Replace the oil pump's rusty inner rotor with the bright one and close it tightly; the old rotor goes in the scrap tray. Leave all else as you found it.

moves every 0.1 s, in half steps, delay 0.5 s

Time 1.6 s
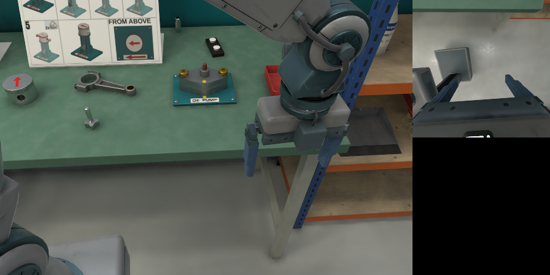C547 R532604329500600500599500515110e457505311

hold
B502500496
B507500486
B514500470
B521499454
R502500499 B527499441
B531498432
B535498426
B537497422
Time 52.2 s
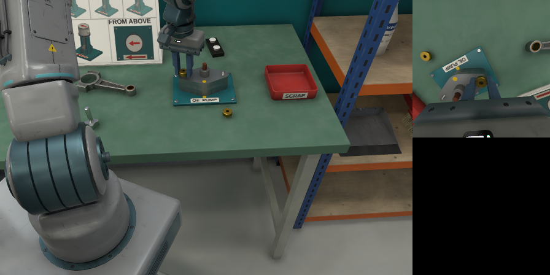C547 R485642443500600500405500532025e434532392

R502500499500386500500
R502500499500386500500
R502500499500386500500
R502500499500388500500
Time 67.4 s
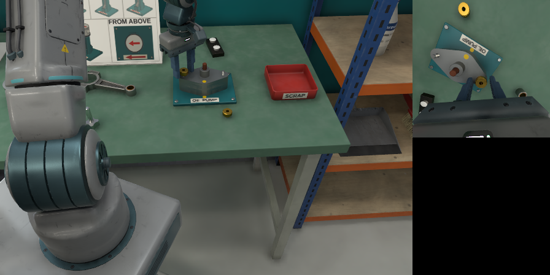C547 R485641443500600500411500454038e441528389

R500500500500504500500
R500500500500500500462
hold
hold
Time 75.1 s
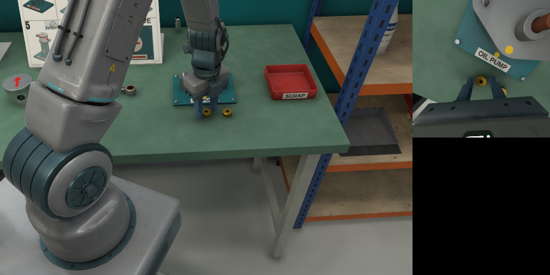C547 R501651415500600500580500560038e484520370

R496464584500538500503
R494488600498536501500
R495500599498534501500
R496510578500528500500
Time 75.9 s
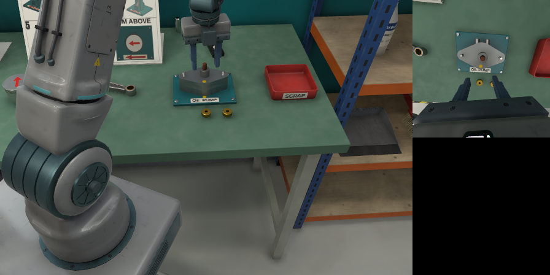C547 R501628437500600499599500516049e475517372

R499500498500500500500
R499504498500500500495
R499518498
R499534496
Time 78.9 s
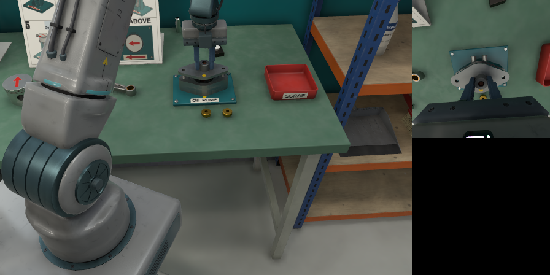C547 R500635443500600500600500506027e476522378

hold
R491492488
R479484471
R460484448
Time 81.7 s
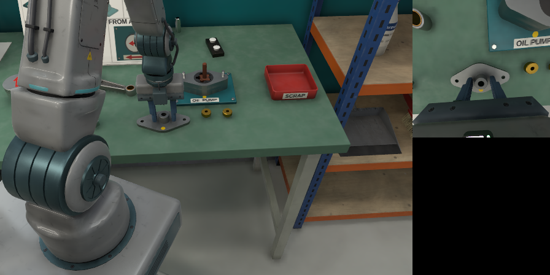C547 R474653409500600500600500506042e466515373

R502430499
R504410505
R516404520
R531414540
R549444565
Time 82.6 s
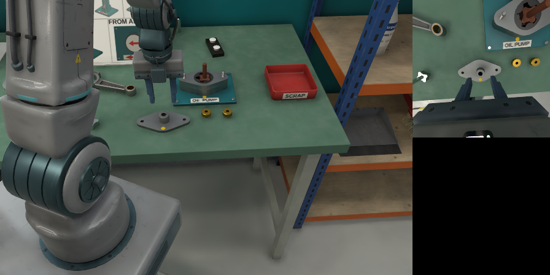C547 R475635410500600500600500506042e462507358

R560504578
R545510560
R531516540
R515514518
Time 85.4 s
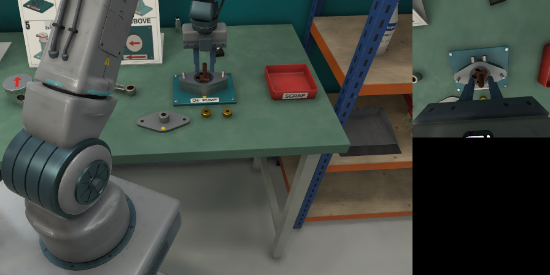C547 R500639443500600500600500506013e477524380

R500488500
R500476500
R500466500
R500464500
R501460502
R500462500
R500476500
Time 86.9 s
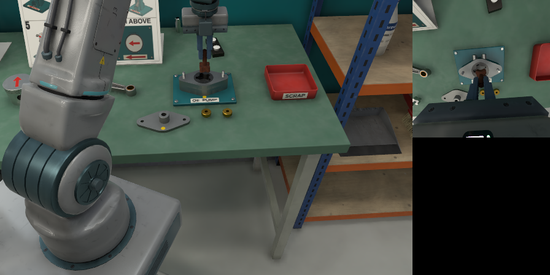C547 R500628443500600500600500506011e475520376

R607500508
R613500508
R615500507
R615500507
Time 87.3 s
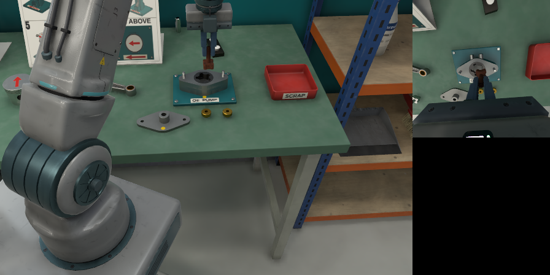C547 R506625444500600500600500506011e477521375

R615500507
R613500508
R613508506
R605522507
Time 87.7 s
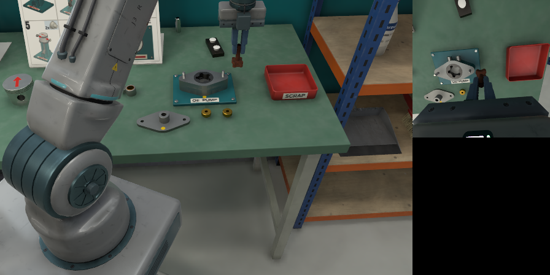C547 R529625445500600499600500506011e488528378

R576552504
R544578503
R516578503
R504562501
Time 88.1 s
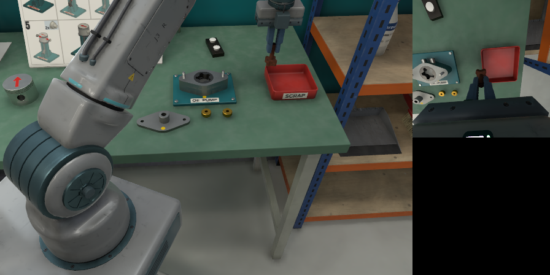C547 R552625446500600499600500506011e501541381

R500542500
R497530499
R498514501
hold
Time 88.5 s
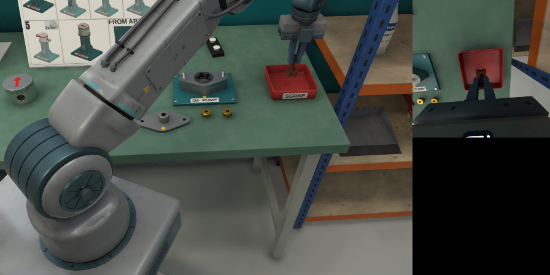C547 R563637447500600499600500506011e507552384

R500502500
hold
R500502500500500500524
hold
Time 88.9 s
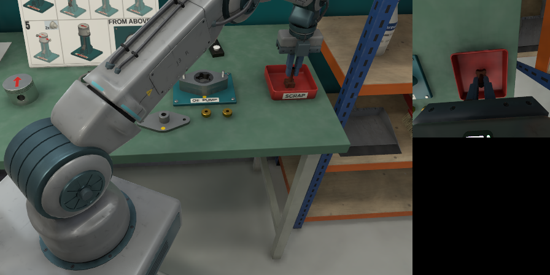C547 R564645447500600500600500506011e509557386

hold
hold
R500496500
R502482499
R497460499
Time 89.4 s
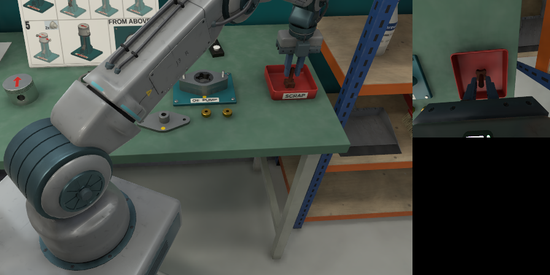C547 R564645447500600500600500506033e509557386

R483438493502506499505
R462430488500510500503
R433450479500512500500
R410478473501512502500
R395496468501512502500
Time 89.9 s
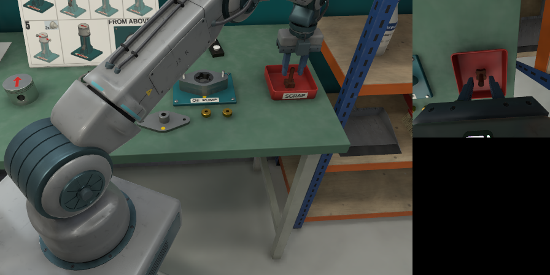C547 R564642447500600500600500506035e508555385

R392498467498512501503
R392500467498512501500
R392498467498512501503
R394498466500512500500
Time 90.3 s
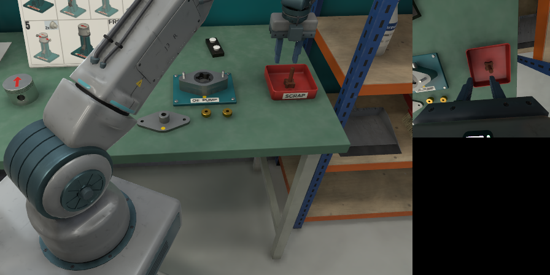C547 R551632444500600500600500498038e500540380

R392498467500510500500
R392500467501510502500
R392500467499512503503
R392500467498512501500
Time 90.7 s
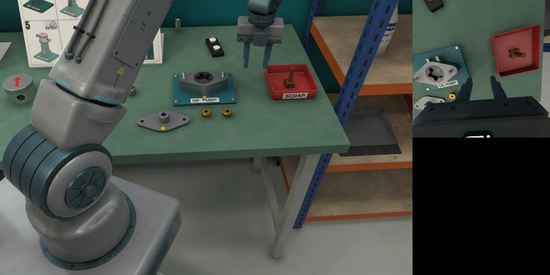C547 R532632438500600500600500491042e491529377

R393498468498512501500
R393498468500512500500
R392500467500512500503
R392500467500512500500
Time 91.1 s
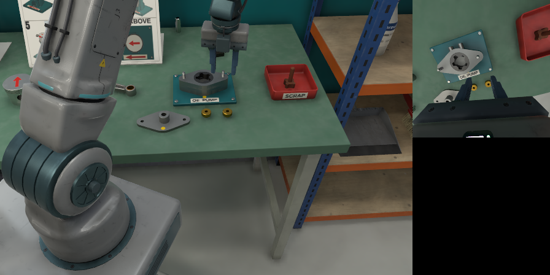C547 R507632430500600500598500482045e476517370

R392500467499512503500
R394498466499512503500
R392500467500510500503
R392500467500510500500
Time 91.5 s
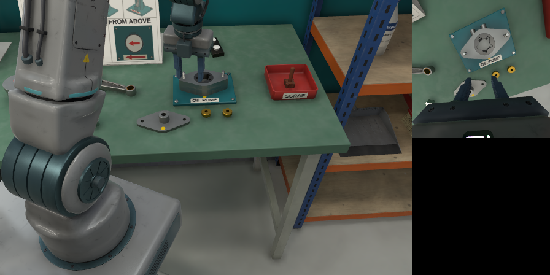C547 R488632424501600500597500474048e467512367

R392500467501512502500
R393498468499512503500
R393500468498512501503
R397502469500512500500
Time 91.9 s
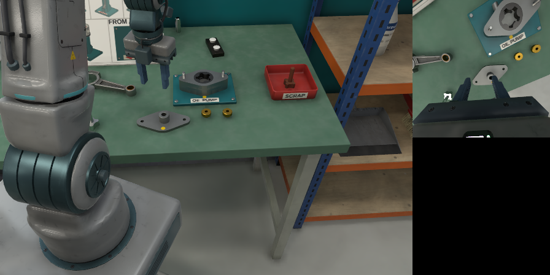C547 R463632417500600500594500465051e455507360

R406506470500510500500
R432516478501508502500
R462524488499506503500
R485518495
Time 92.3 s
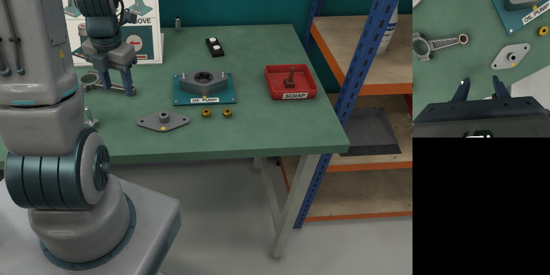C547 R441632410500600500591500458054e447505356

R496506499500502500500
hold
hold
hold
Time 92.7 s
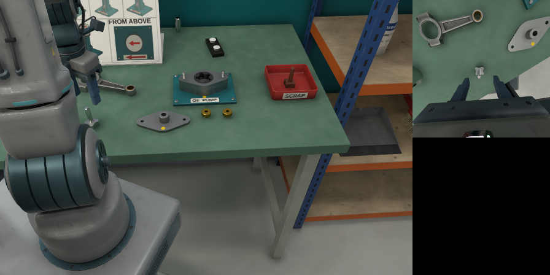C547 R427635406500600500588500452054e441506356

hold
R500516500500500500483
R501534502500500500476
R501542502
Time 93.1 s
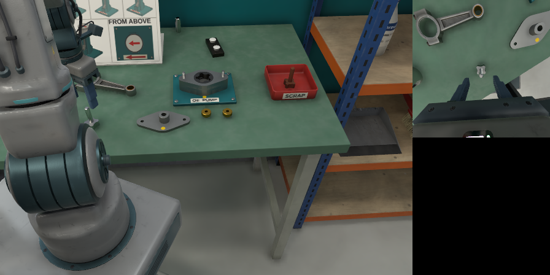C547 R426636406500600500587500451054e441506357

R501536502
R499530498
R499526498
R500516500
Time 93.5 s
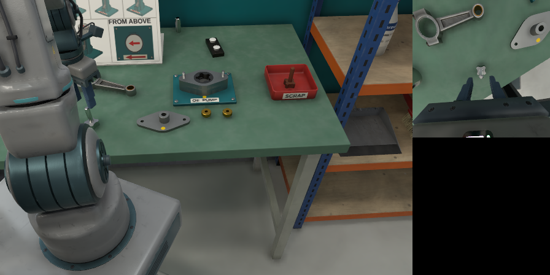C547 R426639406500600500587500451030e440507360

R502506499
hold
R502500499500500500469
R500500500
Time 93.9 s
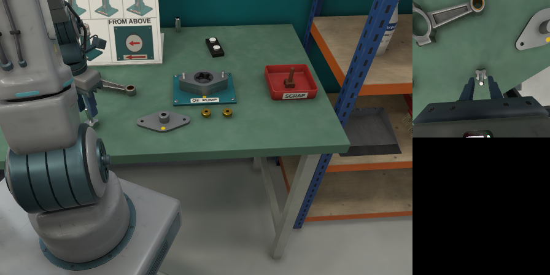C547 R426646406500600500587500451030e438510365

hold
hold
hold
hold
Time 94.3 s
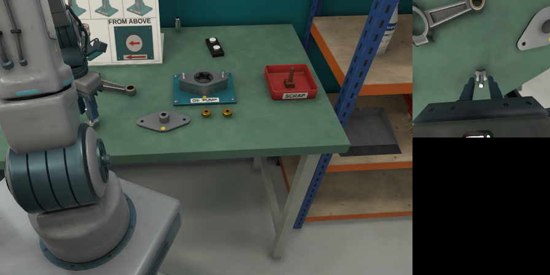C547 R426646406500600500587500451013e438511366

R500480500
R501454502500498500500
R508424505500492500500
R521408512500484500500
R549416525500480500500
R576438539500478500500
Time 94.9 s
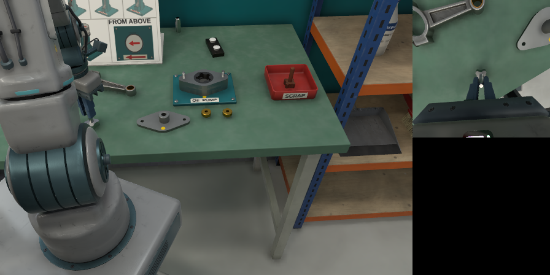C547 R426646406500600500587500451011e438511366

R596468548500480500500
R602488553500480500500
R606498553500482500500
R604500554500482500500
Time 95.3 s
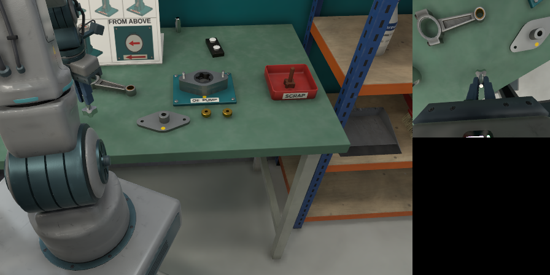C547 R429631407500600500591500458011e444504352

R604500554500482500500
R604500554501482497500
R606500553501482497500
R606500553502482499500
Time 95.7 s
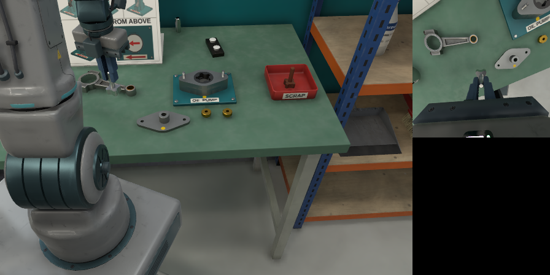C547 R448625417500600500596500471011e451505356

R606500553500482500500
R604502552500482500500
R596512548500482500500
R583522540502482499500
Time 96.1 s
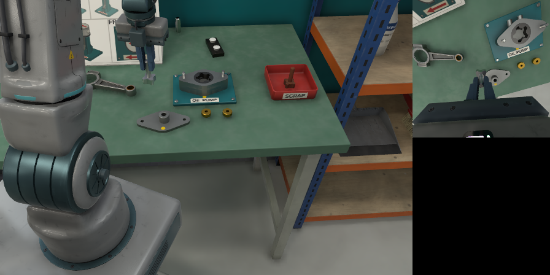C547 R467625427499600500598500482011e457508362

R552534526501486497500
R521538512501490497500
R501526504
R498510501500498500500
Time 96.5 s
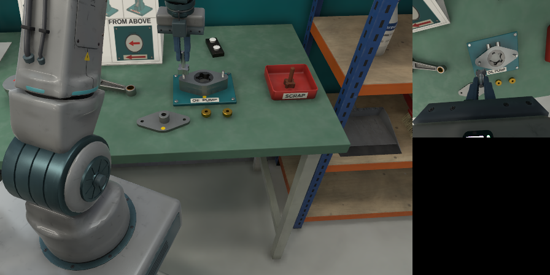C547 R491625439499600500600501497011e470516373

hold
hold
R500504500
R500508500
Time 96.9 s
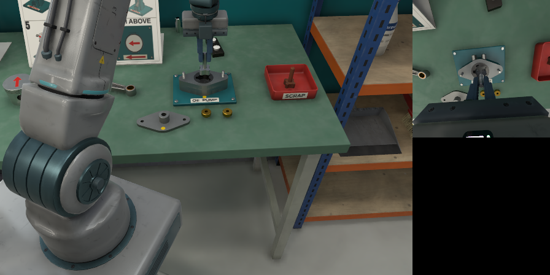C547 R500632443500600500600500506011e474522378

R502512499
R501512497
R499514498
R500514500
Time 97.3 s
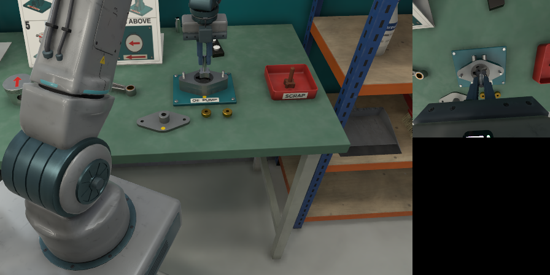C547 R500633443500600500600500507011e474522378

R500516500
R500516500
R499512498
hold
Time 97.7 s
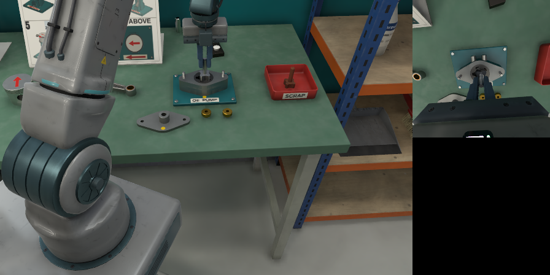C547 R500636443500600500600500506011e475523379

hold
R500502500500500500519
hold
hold
